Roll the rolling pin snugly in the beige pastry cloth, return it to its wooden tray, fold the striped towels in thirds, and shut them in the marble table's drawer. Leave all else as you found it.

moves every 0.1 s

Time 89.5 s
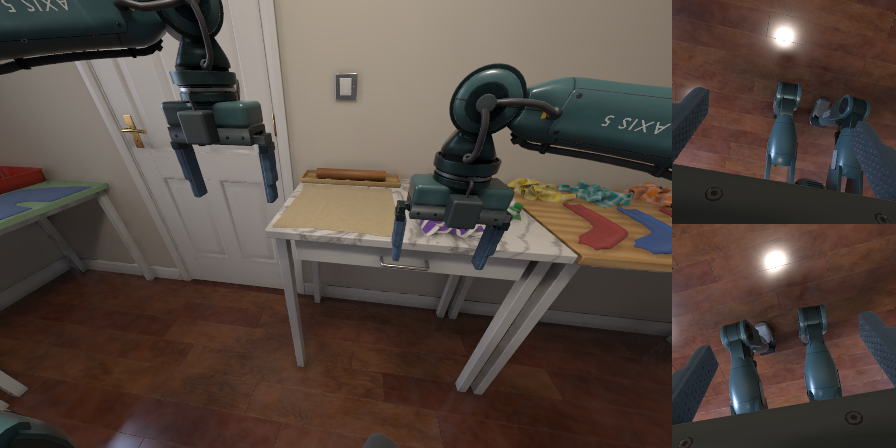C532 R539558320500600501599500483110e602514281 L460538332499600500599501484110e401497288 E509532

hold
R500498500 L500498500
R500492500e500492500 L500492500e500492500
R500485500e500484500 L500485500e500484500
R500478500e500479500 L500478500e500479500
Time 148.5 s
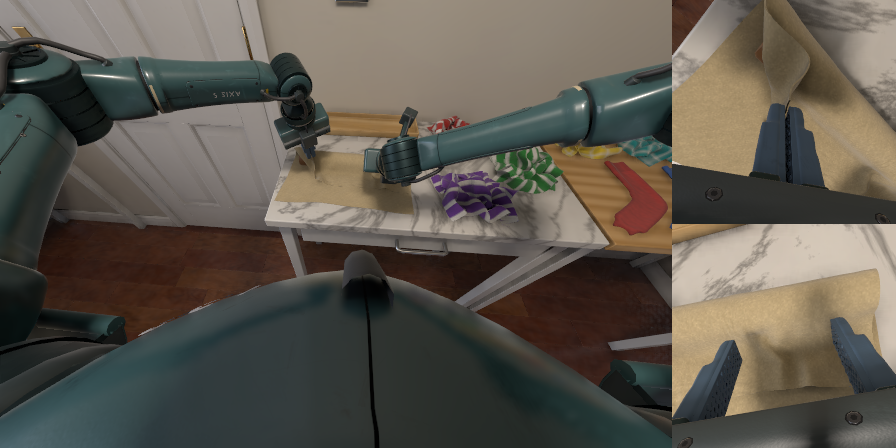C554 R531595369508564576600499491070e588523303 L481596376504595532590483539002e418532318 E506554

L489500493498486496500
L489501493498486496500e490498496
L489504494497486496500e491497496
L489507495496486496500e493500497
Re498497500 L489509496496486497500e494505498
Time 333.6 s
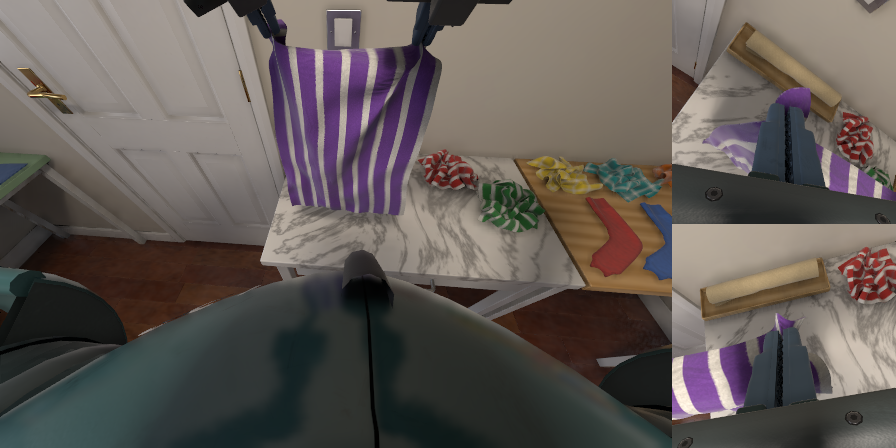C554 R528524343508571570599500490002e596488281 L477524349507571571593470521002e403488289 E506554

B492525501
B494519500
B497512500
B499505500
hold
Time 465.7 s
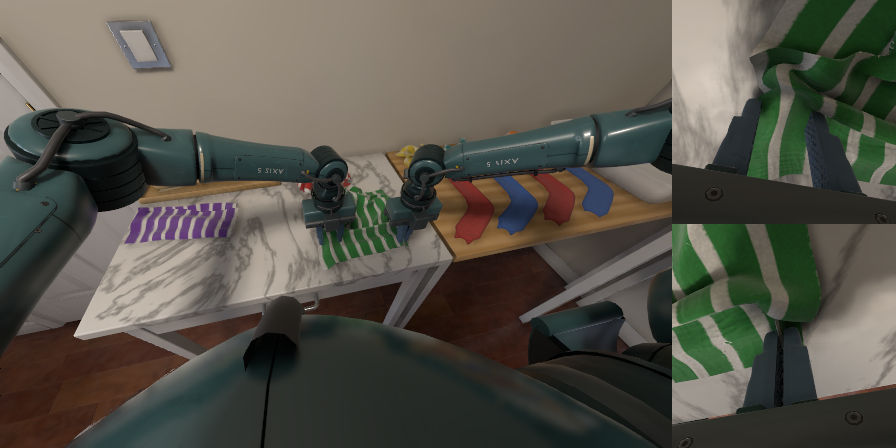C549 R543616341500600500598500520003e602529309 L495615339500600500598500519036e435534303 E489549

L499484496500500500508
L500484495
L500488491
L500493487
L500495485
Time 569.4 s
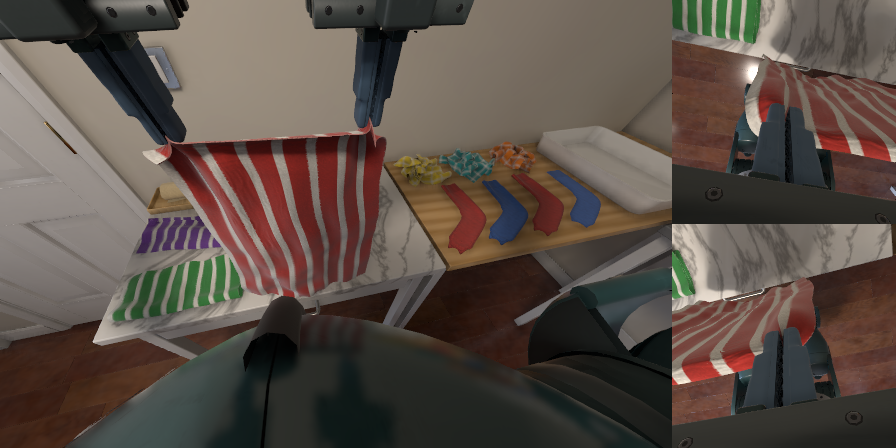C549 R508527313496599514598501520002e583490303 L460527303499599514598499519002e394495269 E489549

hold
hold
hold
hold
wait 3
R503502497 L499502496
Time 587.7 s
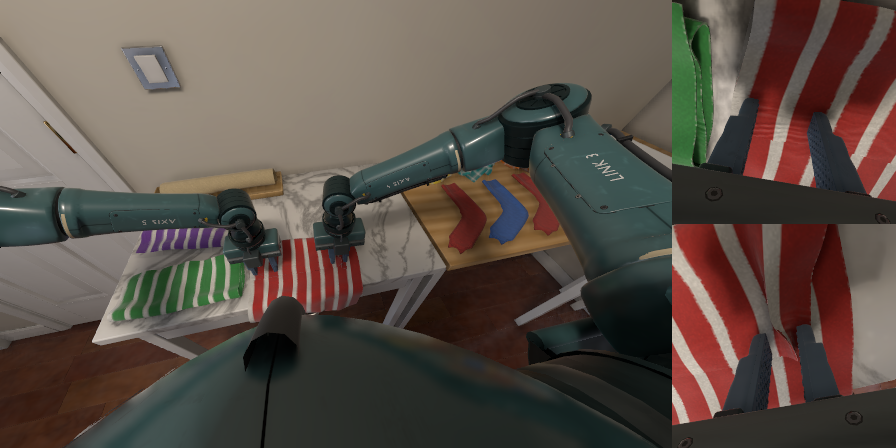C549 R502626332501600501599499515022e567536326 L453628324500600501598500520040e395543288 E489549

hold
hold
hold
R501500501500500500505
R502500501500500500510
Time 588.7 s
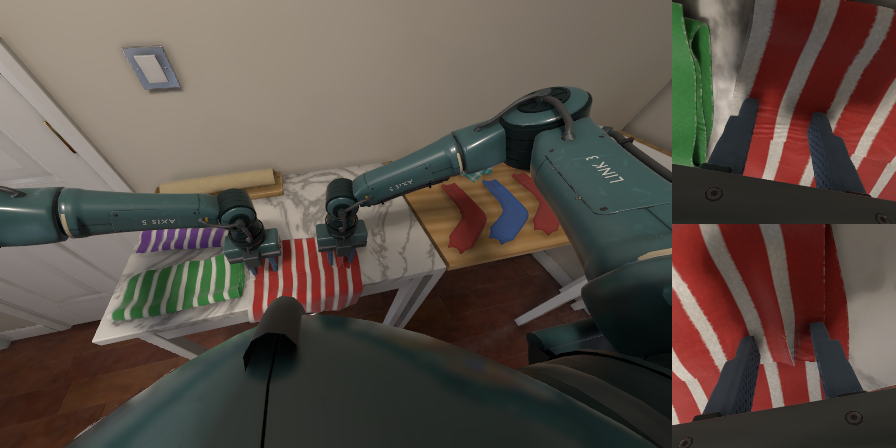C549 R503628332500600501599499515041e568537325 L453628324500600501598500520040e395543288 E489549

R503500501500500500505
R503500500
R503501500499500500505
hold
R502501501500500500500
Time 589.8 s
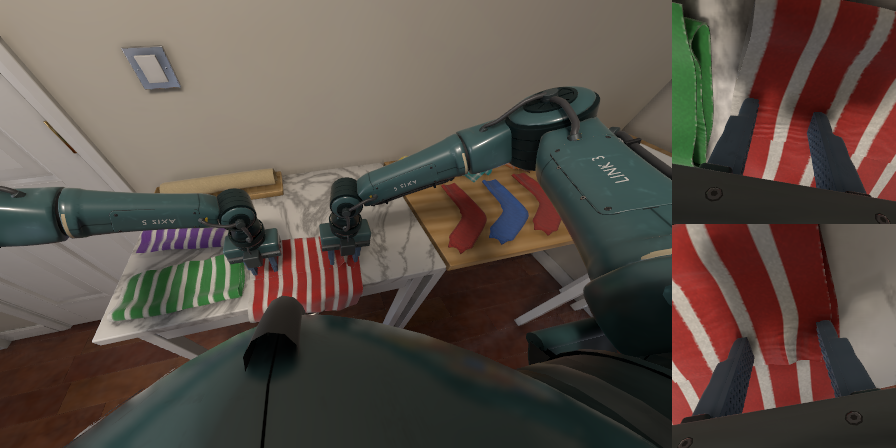C549 R505628333500600500599500515050e570536325 L453628324500600501598500520040e395543288 E489549

R501500509500500500504 L500501507
R500501511 L500501509
R499501511 L500501509500500500500
R499500511 L499501509
R500501512500500500504 L499501510
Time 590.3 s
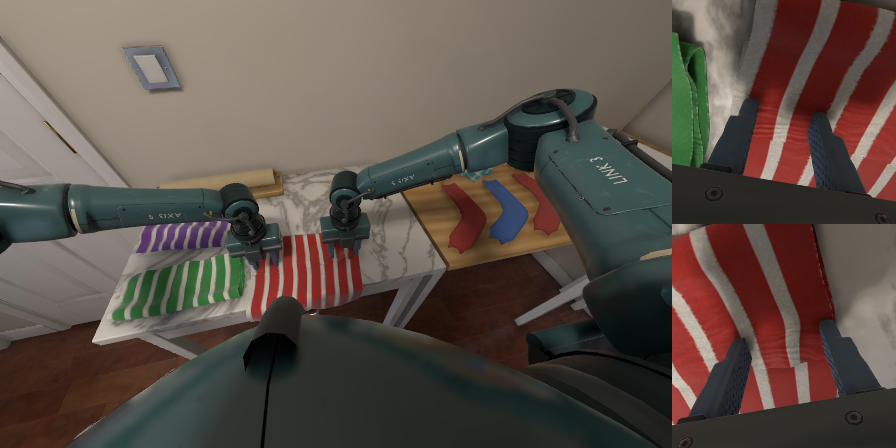C549 R505628338500600500599499515058e570537325 L453628329500600500598500520040e397543289 E489549

R500501512 L500501510
R500500511 L500501509
hold
R500501502
hold
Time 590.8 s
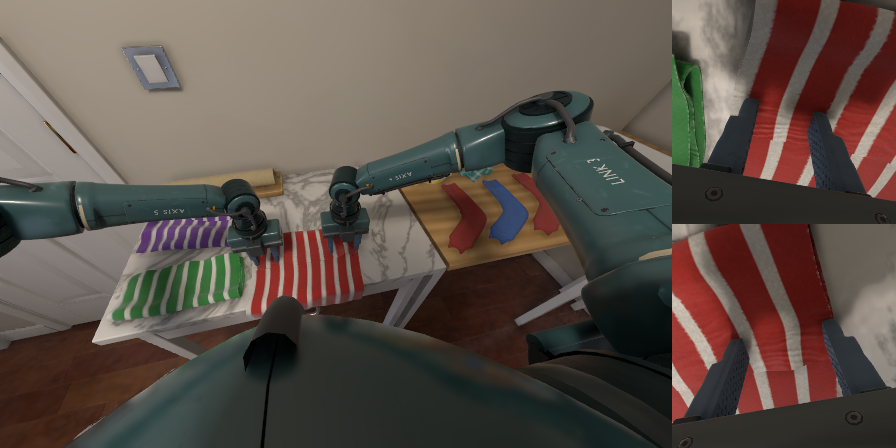C549 R505628342501600500599499515058e569538325 L453628331500600500598500520040e398543290 E489549

hold
hold
hold
hold
hold
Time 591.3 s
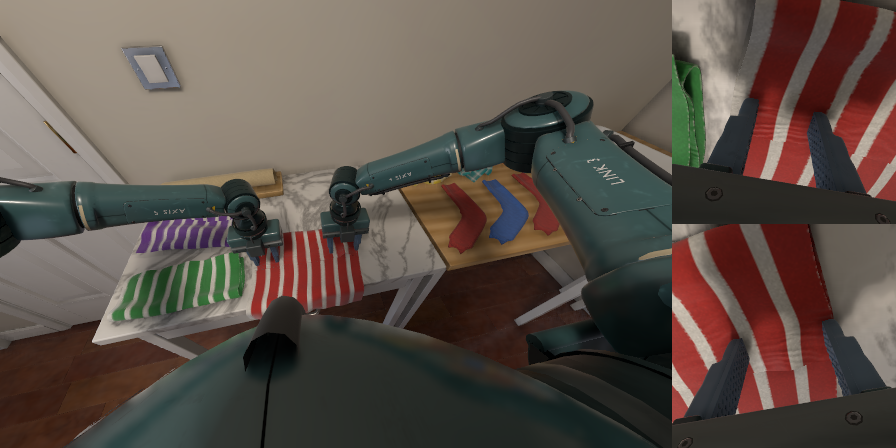C549 R505628342501600500599499515058e569538325 L453628331500600500598500520040e398543290 E489549

hold
hold
hold
hold
hold
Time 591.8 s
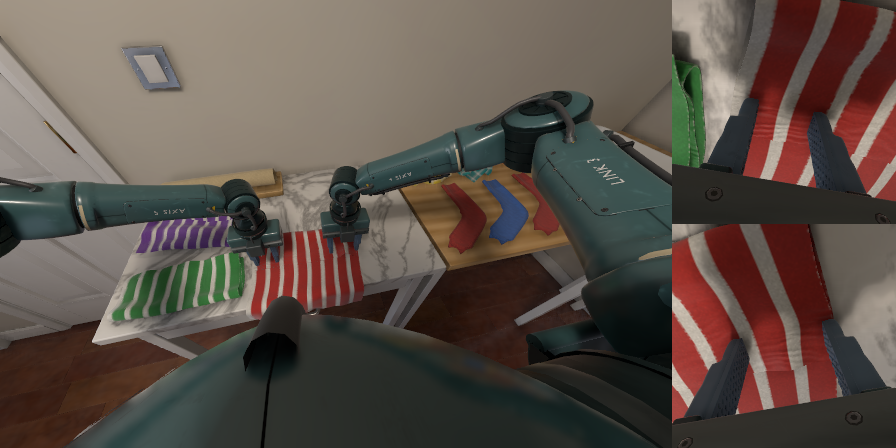C549 R505628342501600500599499515058e569538325 L453628331500600500598500520040e398543290 E489549

hold
hold
hold
hold
hold
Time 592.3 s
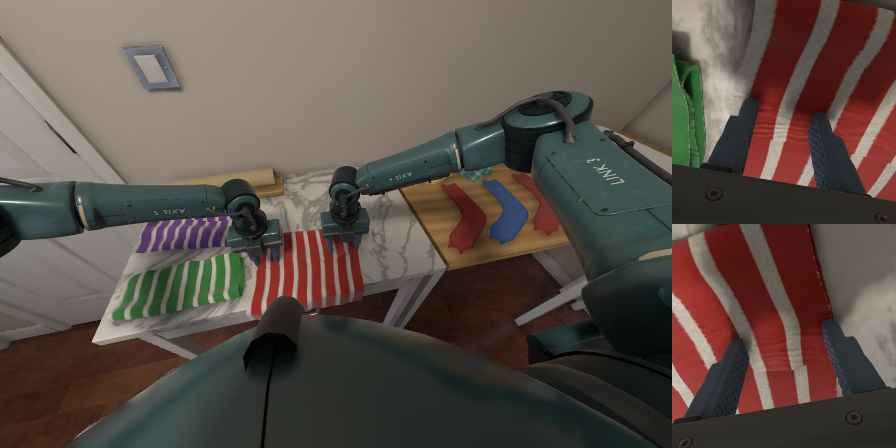C549 R505628342501600500599499515058e569538325 L453628331500600500598500520040e398543290 E489549

hold
hold
hold
hold
R499501504500499500500 L500501501500499500500
R498501507500497501500 L500501501500498500500
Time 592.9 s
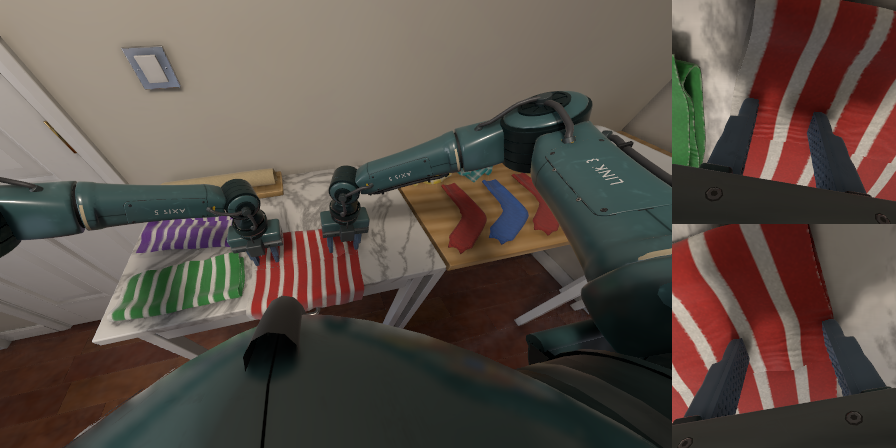C549 R505628343501600500599499516058e569538325 L453628331499600500598500521040e398543290 E489549

R498501508500497501500 L500501501500498500500
R498501508500497500500 L500501501500498499500
R498501509500496500500 L500501501500497499500
R498501508
R499501505500498500500 L500502501500499500500
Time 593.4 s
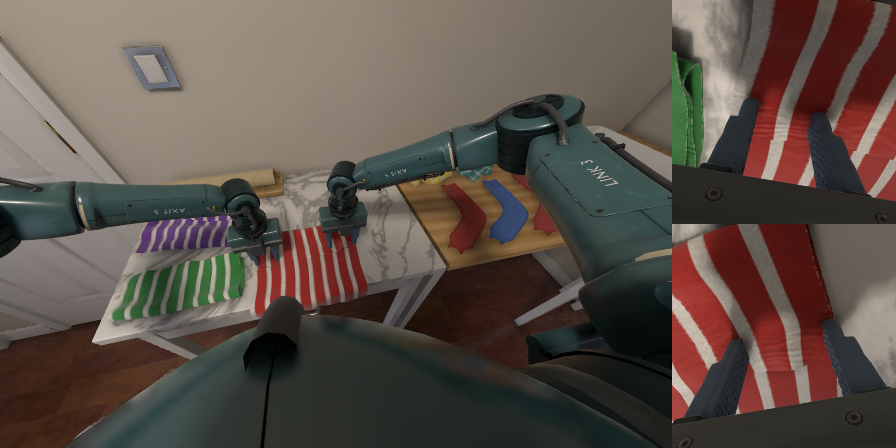C549 R504628347500600500598500521058e568539325 L453628332500600500597500524040e398544290 E489549

hold
R500501501
hold
hold
hold
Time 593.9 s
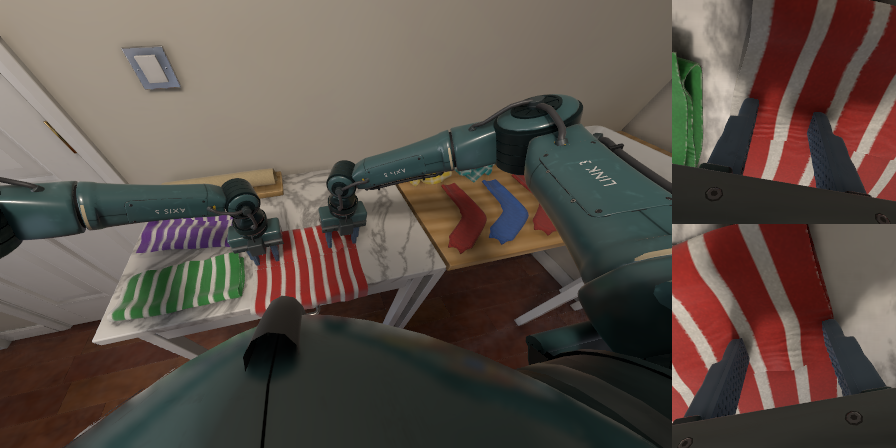C549 R504628347500600500598499522058e567539326 L453628332500600500597500524040e398544290 E489549

hold
hold
R500501502 L499501502
R499501504 L499501504
R499501505 L499501506
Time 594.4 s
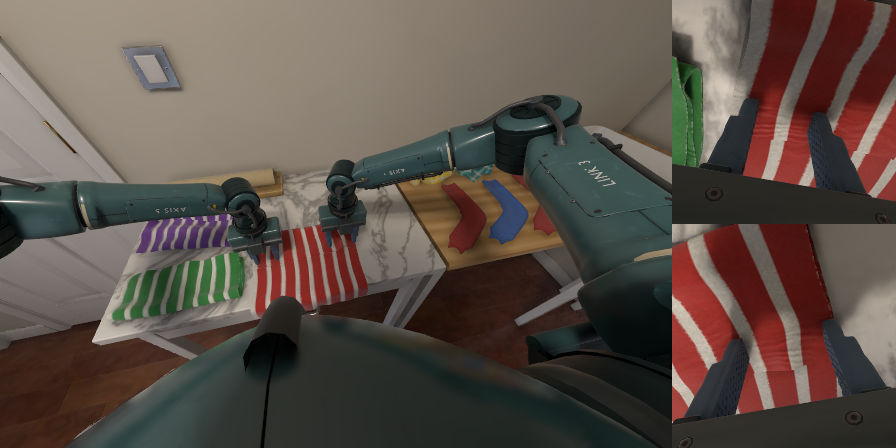C549 R504628348500600500598499522058e567539326 L453628332500600500597500524040e398544290 E489549

R499500505 L499500506
R499494503 L499494504
R500487502 L500487501
R500482501 L500482500
R500482499500501500500 L500482499500499500503
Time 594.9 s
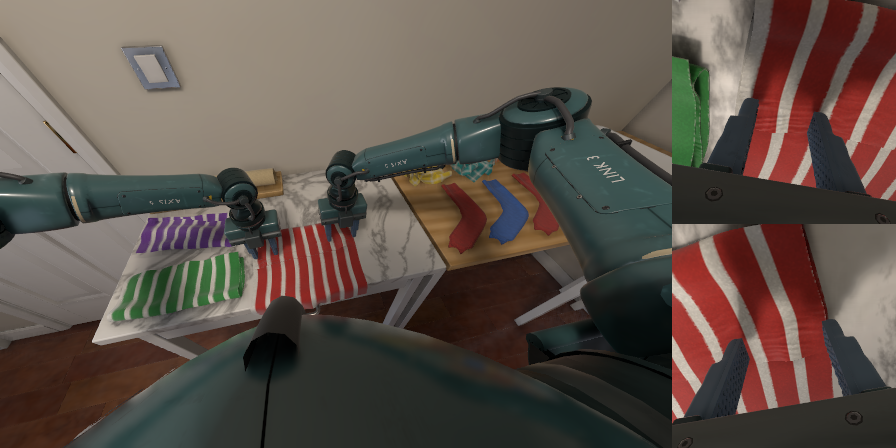C549 R504622349500600500598500522058e567537325 L453623334500600500597500525040e398542290 E489549

R502487494502507501500 L500487496502494500500
R505493489503512503500 L501492491504488499505
R506495485504515503500 L501495488505485499500
R506495486504516503500 L501496488505485499500
R506496486504516503500 L500496488505485499500
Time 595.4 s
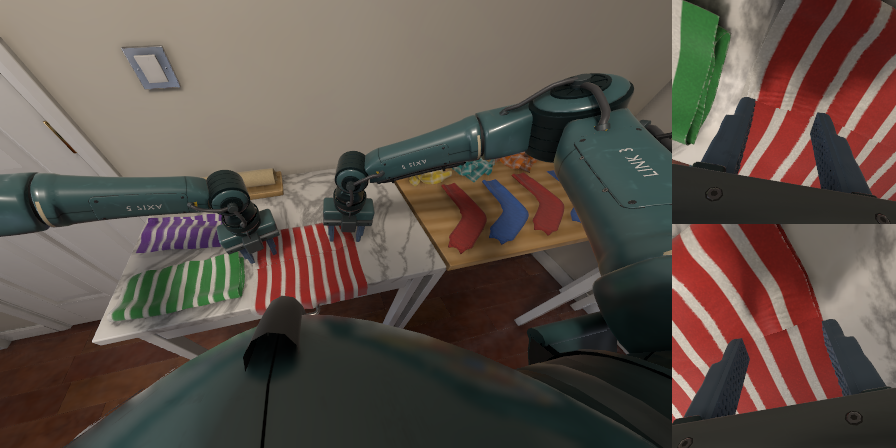C549 R506618343496600507600504499058e574533324 L453619329500600508589496545045e394539287 E489549

R507496486504515502497 L500495488505485499504
R507495486504515502497 L500494488504484499500
R506495486504516503500e510492496 L500495488504484499500
R506495486504516503500 L500495489505485499500
R506495486504516503500 L500495488505485499504
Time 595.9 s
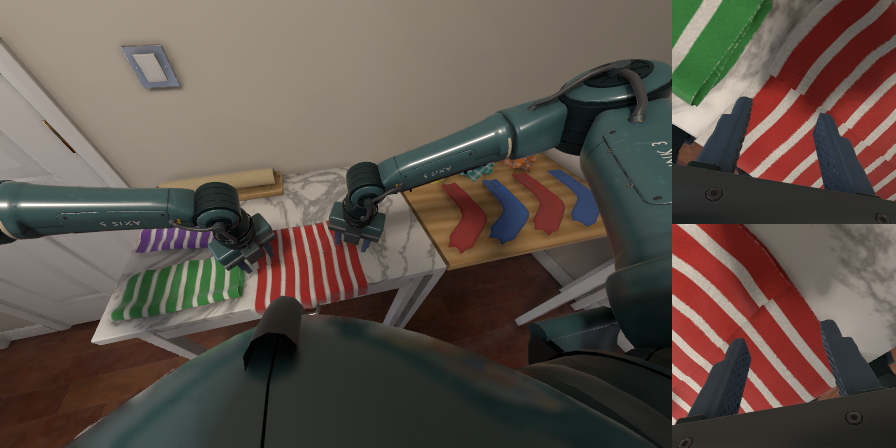C549 R510615335494598516595510472055e580529322 L453616322499598517573489568052e390537283 E489549

R507495486504516502500 L500495488505485499500
R507495486504515502500 L500495488505485499500e497497497
R507495487504515503500 L500495488504485499500
R506496487504515503503 L500496488505485498504
R504500488504515505500 L502499489506486497500
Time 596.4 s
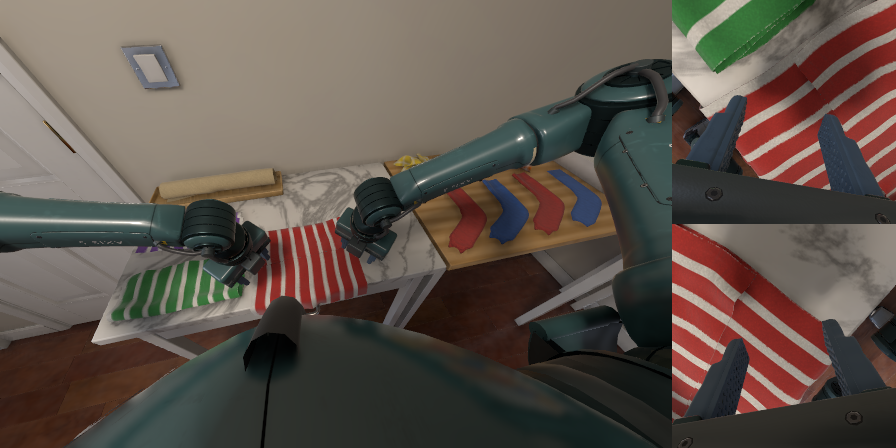C549 R513613328495596526583519448058e583528320 L453613316495596526551480583057e388537281 E489549

R502503489505515507500 L502502489507486496503
R502504490505514507500 L503504489507487495500
R501504491505514507503 L503505489507487495500
R501504491505514508500 L502505489507487496500
R501505491505514508500 L502504490508487496504
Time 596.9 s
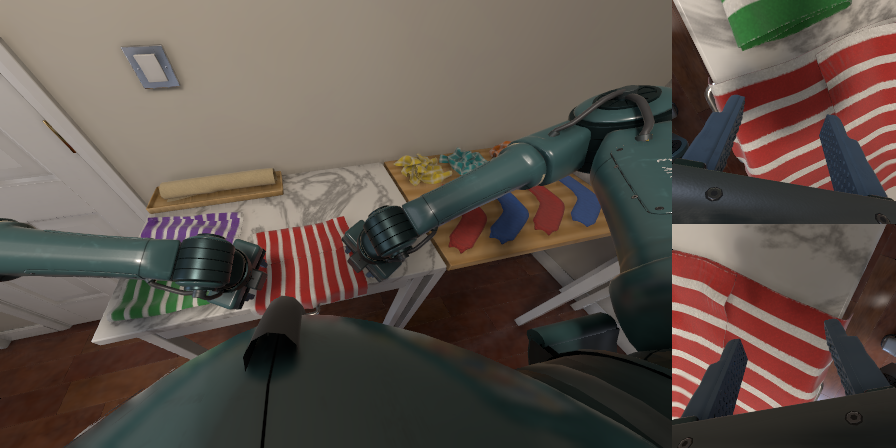C549 R514615323489592537563535431061e586534320 L455615310495592538528465589063e386543279 E489549

R502504491505514507500 L502504490508487495500
R501504491505514507504 L502504489507487495500
R501504491505514508500 L502504489507487495500
R502504491505514508503 L503504489508487496504
R502504491506514507500 L502504489508487496500
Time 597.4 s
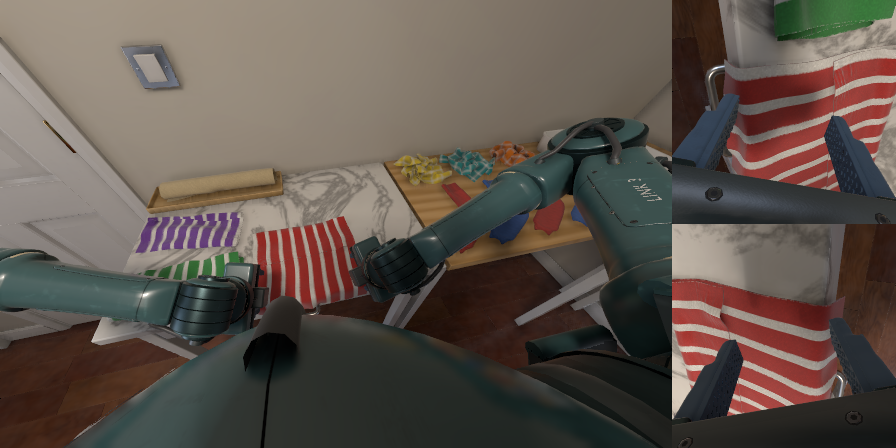C549 R514617319487587547541548422068e587543319 L456617305493587549506452587068e387551279 E489549

R502504490506514507500 L502504489508487495500
R502504491505514508500 L502504489508487495500
R502504491505512507500 L502504490507488496500
R501502495503508504500 L501502494504493497500
L500501498501497499503
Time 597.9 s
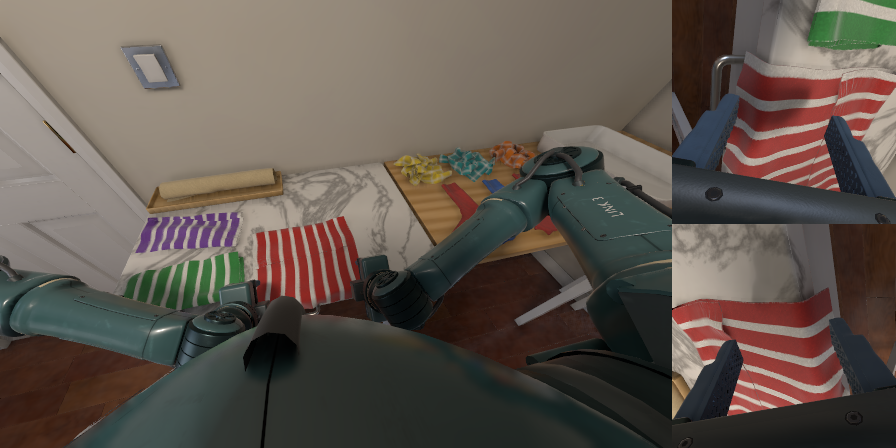C549 R515619314489581557516559421068e584553319 L457619300489581558484441579068e390561279 E489549

R500500500
hold
hold
hold
R500508500501500500500 L499509499502500500500e503500501
R499516499503500501500e493506501 L499517498e509491511
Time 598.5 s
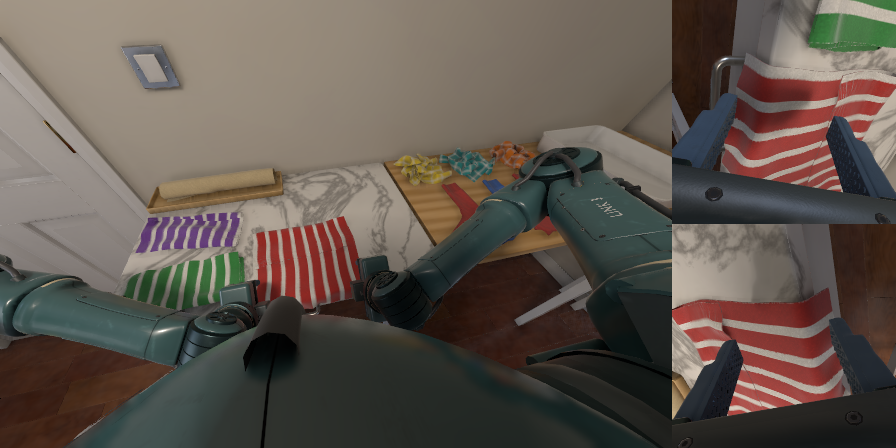C549 R515620314489581558516559421068e583554319 L456620300488581558484441579071e390561279 E489549

R499521498503500501500e479495509 L499521497503501501500e520477526
R500521498503500501500e460478517 L499521498503500501500e533467537
R500519499503500500500e447470518 L498521498502500501500e542467537
R501518500503500500500e445474513 L497519498502500501500e544475530
R502513500e462485506 L497513498e531485518
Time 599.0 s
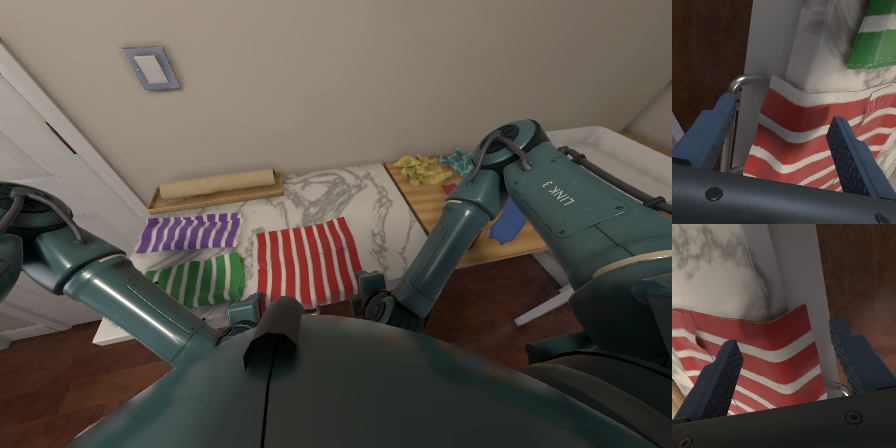C549 R515631313487577563516564425068e563546326 L456632299487577563486436576071e408548295 E489549

R501508500e481494502 L499508499e516494508
R501505500e491499500 L500505500e508498503
R500505500e492500500 L500505500e508500502
hold
L500502499
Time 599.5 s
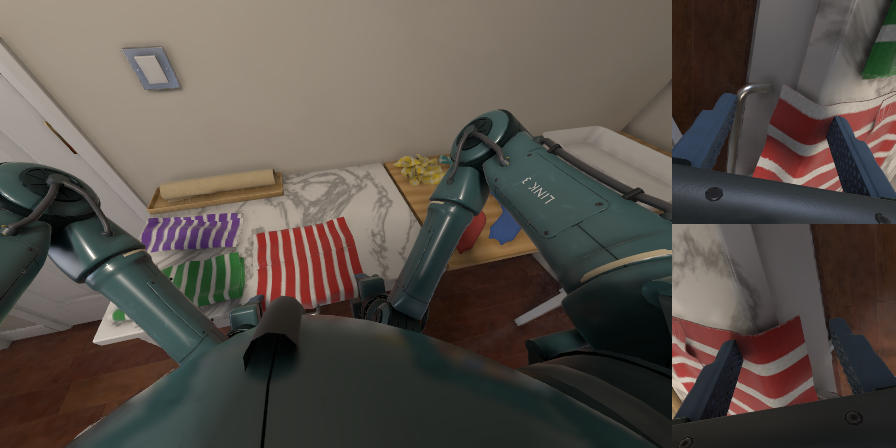C549 R515634314487577563516564425069e556544326 L455634299487576563485435575071e413546298 E489549

hold
hold
hold
hold
hold
R500500500 L500501500
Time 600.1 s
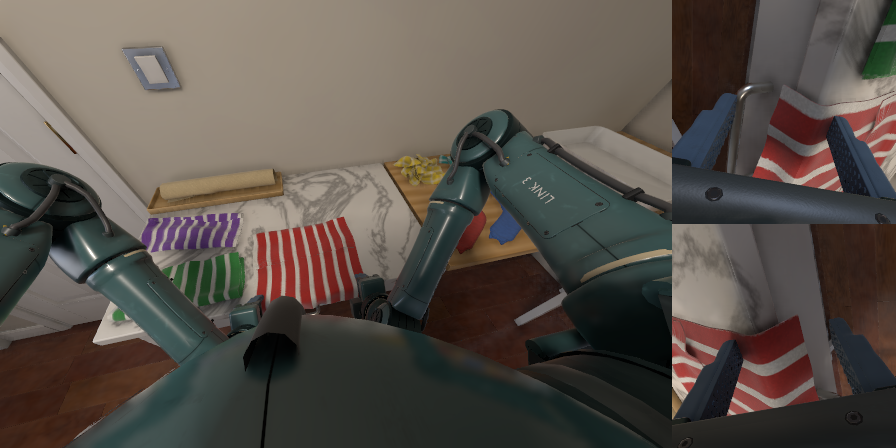C549 R515634314487577563516564425069e556544326 L455634299487576563486435575071e413546298 E489549

R499500503 L500501502
R499500505 L499501505
R498500507 L498501507
R498500507e509500500 L498501507
R498500508e513503499 L499501507
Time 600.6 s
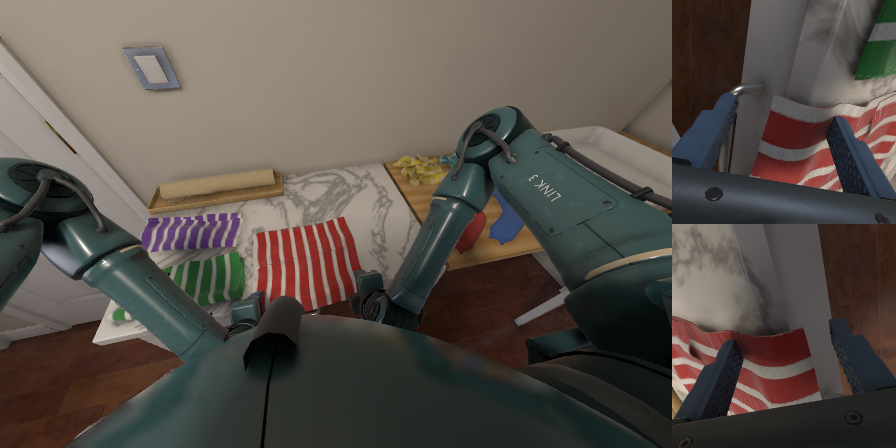C549 R514634316487577563516564425068e558543326 L455634302487576563485436575071e412545298 E489549

R499501507e510503499 L499501507
R499501507e506501499 L498501508
R498500506 L498501507
R499500505
hold
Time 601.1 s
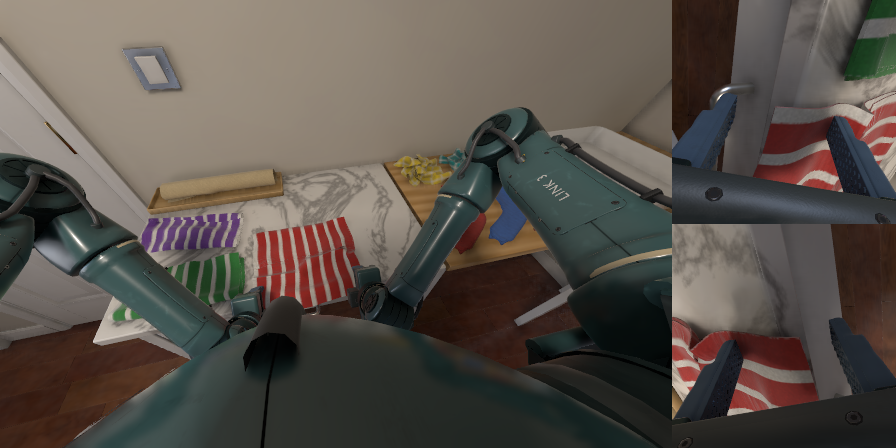C549 R514634320487577563516564425068e561544326 L454634305487577563485436575071e411543297 E489549

L500501501
hold
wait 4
R500501497 L500501498
R501500496 L501501496
R500498497 L501499496500500500500
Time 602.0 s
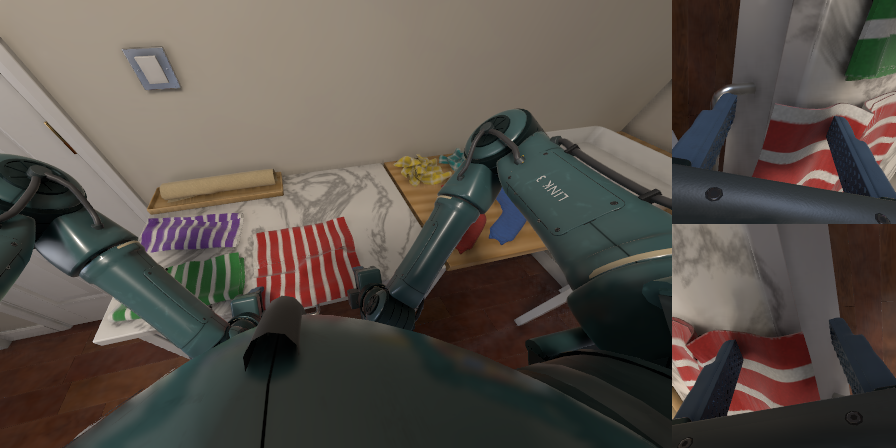C549 R514634319487577563516564425068e561544326 L454634304487576563485436575071e411543297 E489549

R500496499 L500496498
R500495501 L500493501501500500500
R500494502 L500492502
R499494503501500500500 L500493502501500500500
R499494503502500500500 L500494503501500500500
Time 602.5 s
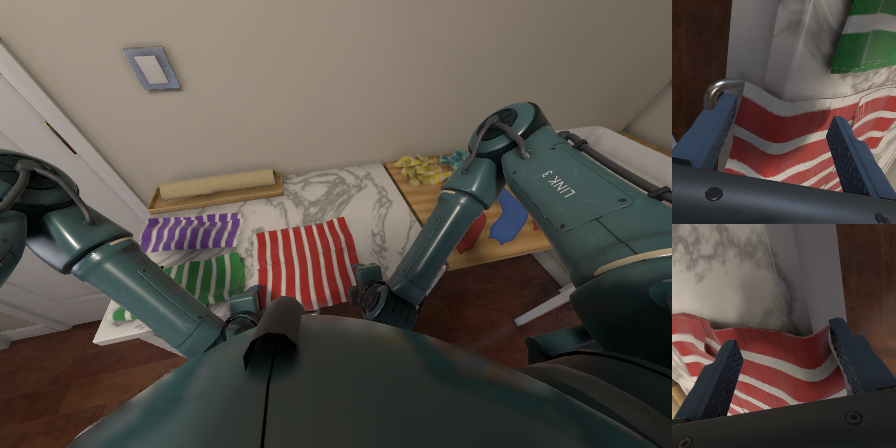C549 R514631319487576563516565425068e562542326 L454631305487576564485434574071e411542297 E489549

R499494503502500500500 L499494503502500500500
R500493502502500501500 L499493503
R500492501502501501500 L500492501502500501500
R500491500502500500500 L500491500502500501500
R500491499502500500500 L500491498502500500500
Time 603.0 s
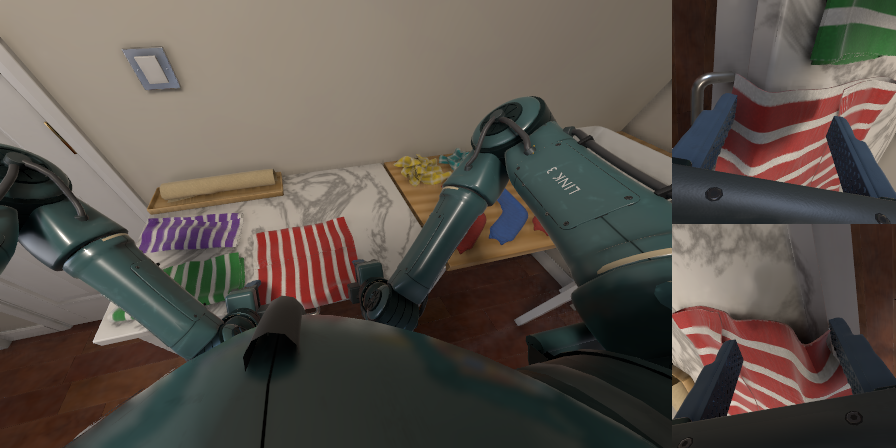C549 R513627320487574566515567428068e562540326 L454627305486573567486432572071e411540297 E489549

R501491499 L500490498502500500497e502495502
R501491498 L501491498e502495502
R500491498500500500497e501497500 L500491498501500501495e502494501
R500491498e500492500 L500491498
R500492498500500500495 L500492498500500500495
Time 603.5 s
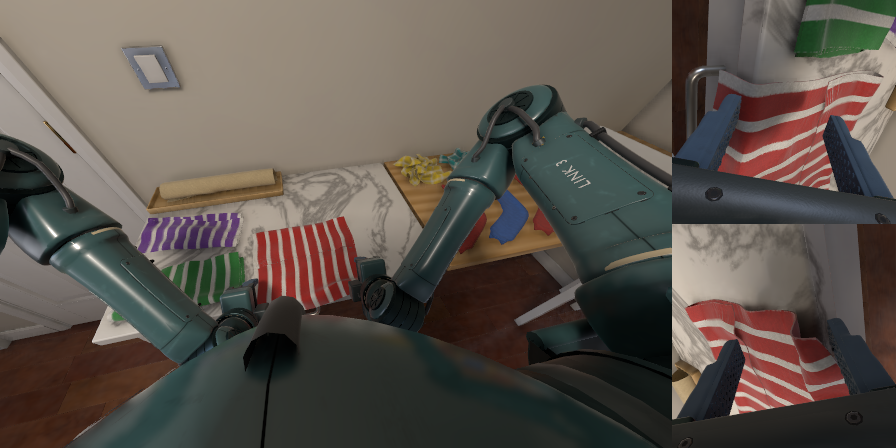C549 R514621319487573567515568428061e563537326 L454621304486572568486430571061e411536297 E489549

R500495500 L500495501
R499499503500500500495 L500499503500500500495
R499502504 L499502504
R499502504500500500495 L499503504500500500495
R499502504 L499502504
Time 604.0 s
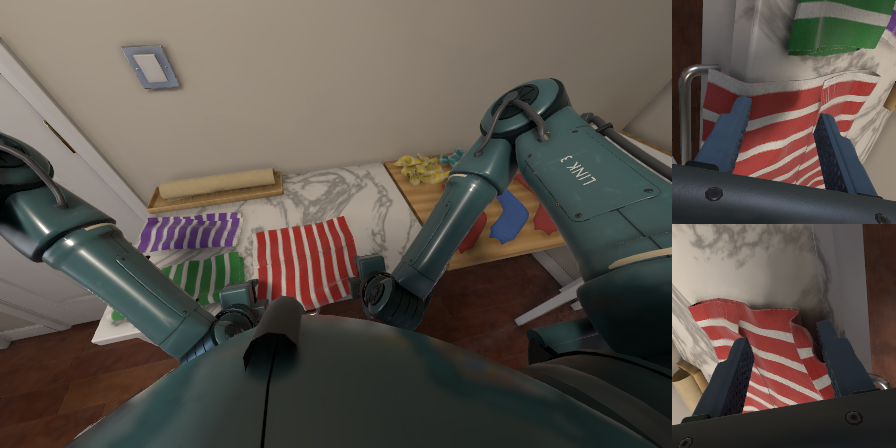C549 R513621320487574567515568428050e563535326 L454621305486572568486430571050e410535297 E489549

R500502504 L499501504
R500501503
R500500501 L500501501
hold
hold
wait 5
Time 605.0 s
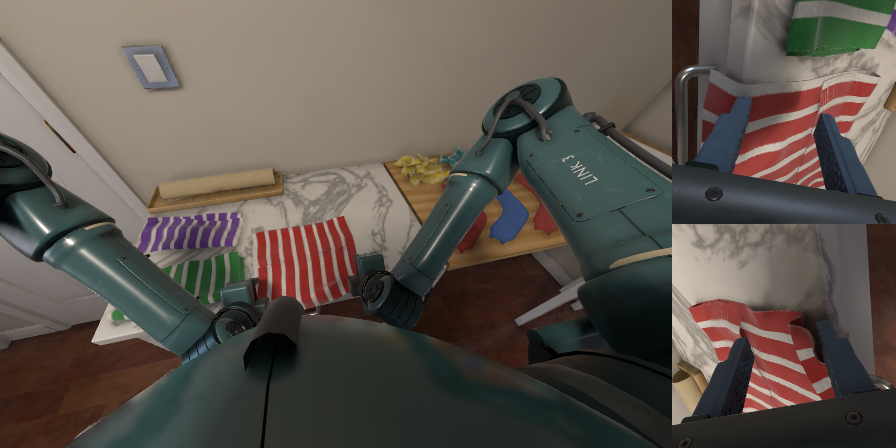C549 R513621321487573567515568428050e563535326 L454621307486572568486430571050e410535297 E489549

hold
R500498499 L499498511495500499500
R500496498 L499496523490500498500e475484486
R500495498 L499494529488500497500e467488481
R500496498 L498495528487500497500e472495482
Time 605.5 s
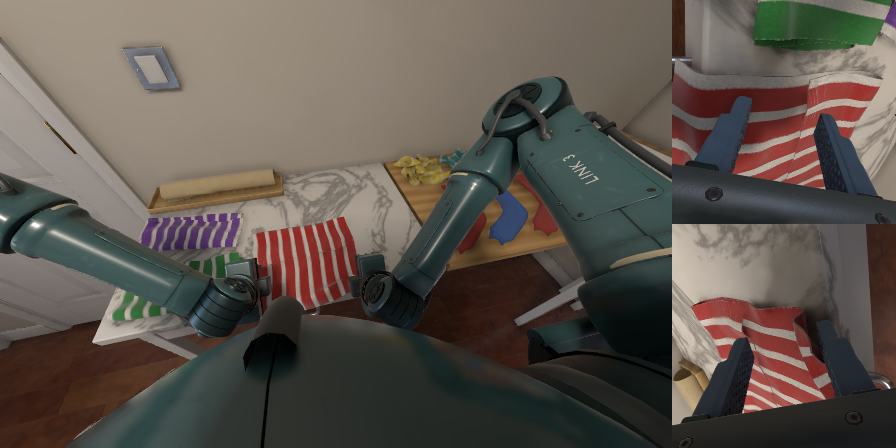C549 R513620320487573567515568428050e563535326 L453621315488581557484442580050e402531292 E489549

R501496498 L498494528488500497500e481496486
R501495498500500500497 L499494529489500498500e489493492
R501495497 L497499530493501498500e497494497
R501495496 L495503532e498502499
R501495496 L493505533500500500500
